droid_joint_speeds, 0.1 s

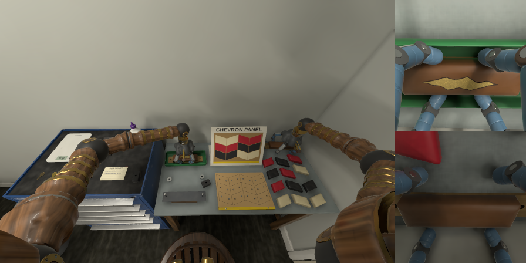R joints 65 75 -110 58 87 -54 -43, 726 -685 32, 19 -1 -98, 76 64 14, 121, tips 0 -71 179, 71 0 179, 1 70 179, -72 0 179. L joints 28 66 -103 87 66 -77 19, 664 47 31, -1 0 -100, -70 71 0, 73, tips 0 47 178, 47 1 178, -1 -45 178, -46 -1 178. Torso joints 441. Base. Camera 117 -8 885, 68 -4 -73, -6 -100 0

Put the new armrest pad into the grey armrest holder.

[0.00, 0.00, 0.00, 0.00, 0.00, 0.00, 0.00, 0.36, 0.000, 0.010, 0.000, -0.011, 0.000, 0.000, -0.001, -0.028, -0.005, 0.015, 0.000, 0.000, 0.00, 0.00, 0.00, 0.00, 0.00, 0.00, 0.00, 0.70, 0.000, 0.000, 0.000, 0.000, 0.000, 0.000, 0.000, 0.000, 0.000, 0.000, 0.000, 0.000, 0.000, 0.000, 0.000, 0.00]
